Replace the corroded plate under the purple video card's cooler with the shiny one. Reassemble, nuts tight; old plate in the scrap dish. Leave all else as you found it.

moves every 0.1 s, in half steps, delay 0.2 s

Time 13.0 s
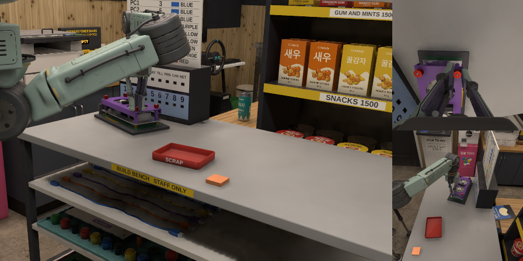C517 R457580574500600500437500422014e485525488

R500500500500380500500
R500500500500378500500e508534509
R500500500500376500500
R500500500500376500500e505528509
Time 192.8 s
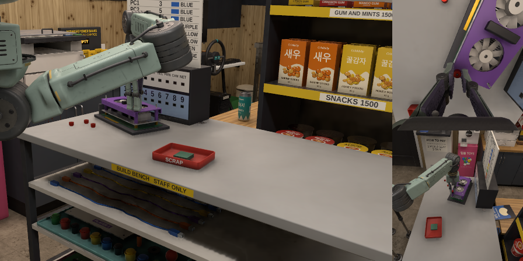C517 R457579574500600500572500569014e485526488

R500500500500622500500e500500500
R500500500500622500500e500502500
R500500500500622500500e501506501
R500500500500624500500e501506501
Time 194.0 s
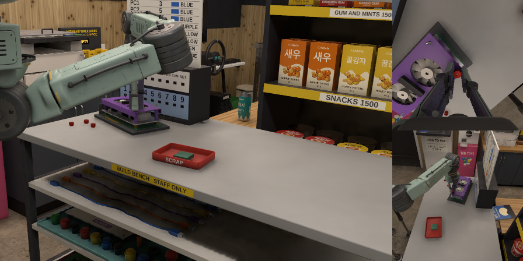C517 R457579574500600500463500407014e485525488

R500500500500572500509
R500500500500526500500
hold
R501500501500492500500
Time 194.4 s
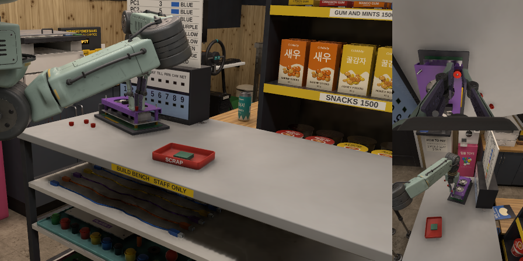C517 R457579574500600500421500439021e484524488

R500500500500450500500
R500500500500406500500
R500502500500384500500
R500500500500380500500e510534507
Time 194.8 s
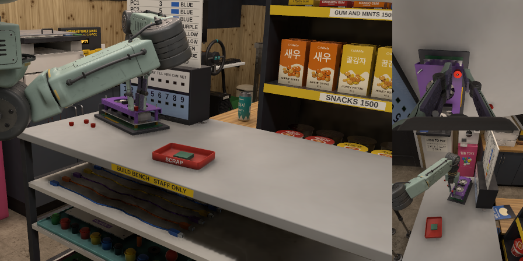C517 R457579574500600500438500421023e486528489

R500500500500378500500
R500500500500376500500e505528509
R501502501500380500500
R500500500501378499500e501508501
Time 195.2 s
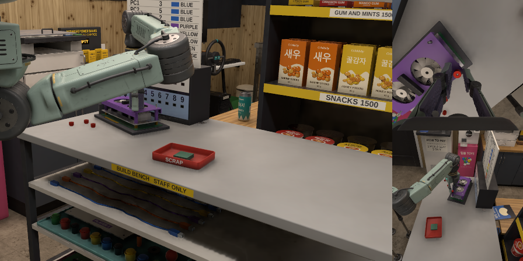C517 R457579574500600500522500402023e488535491

R500500500501380499500e499492499
R501500499500378500500e500500500
R501500501500376500500e499496501
R501500501500378500500e499494499
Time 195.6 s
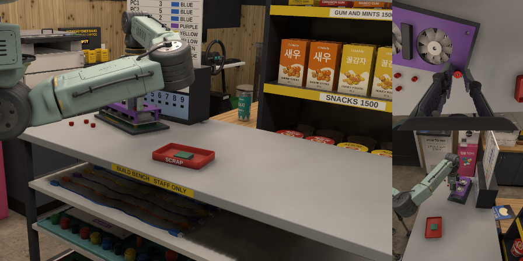C517 R457579574500600500594500467023e488537491

R500498500501380499500
R499500501501378499500e499498501
R499502501499378499500e497492503
R500500500499378499500e500502503
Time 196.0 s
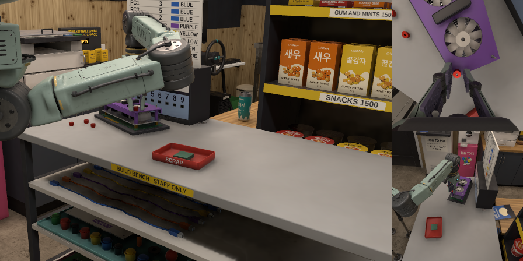C517 R457579574500600501591500543023e488537491

R500500500500376500500e500496497
R500500500500376500500e500496497
R500498500500376500500e501508501
R499500501500380500500e500500500
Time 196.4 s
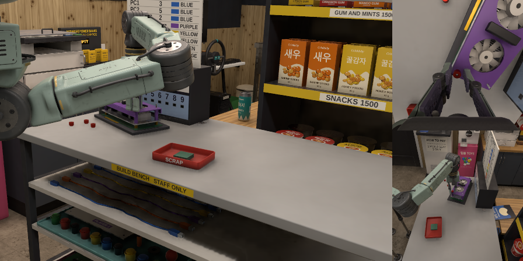C517 R457579574500600500511500599023e487536491

R500502500500380500500e500496497
R499500499500376500500e501504499
R499500499500378500500e500498497
R500500500500386500486e500496497
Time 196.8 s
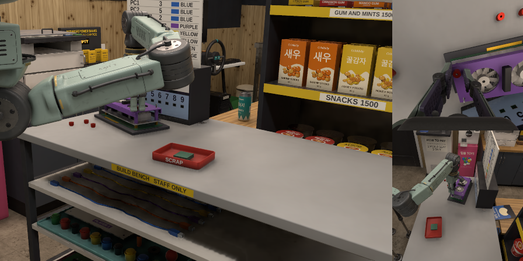C517 R457579574500600500430500571023e488537491

R500498500500428500500
R500500500500474500500
hold
R500500500500500500500
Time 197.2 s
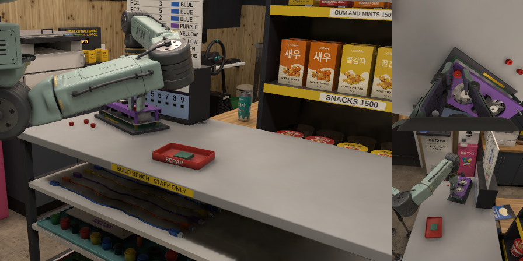C517 R457579574500600500403500524014e488536491

hold
hold
R500500500500550500500e497488497
R500500500500600500500e495474491
